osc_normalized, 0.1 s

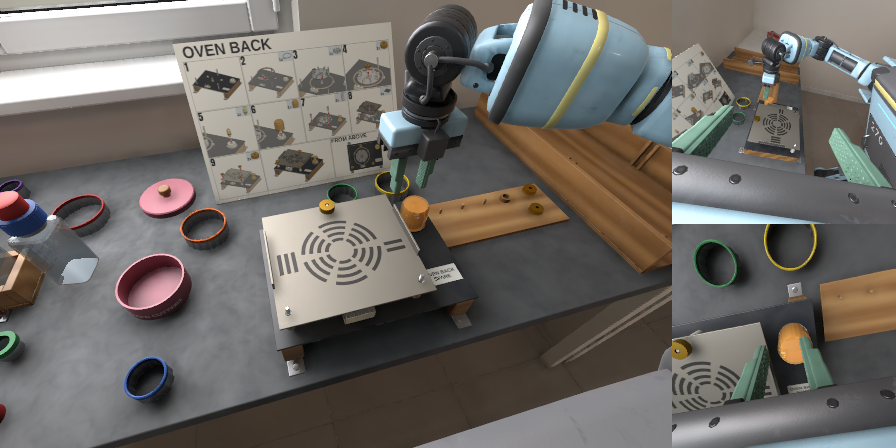R 556 -235 933, 1 1 -100, 5 -100 0, 36. L 499 209 1220, 0 -95 -32, -100 0 0, 110. Base. Head -14 49. Camera 198 -19 1284, 64 -16 -75, -25 -97 0

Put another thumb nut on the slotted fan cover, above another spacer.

[-0.011, -0.133, -0.002, -0.011, 0.001, 0.109, 0.35, 0.000, 0.000, 0.000, 0.000, 0.000, 0.000, -1.00, 0.000, 0.000, 0.000, 0.000, 0.000]
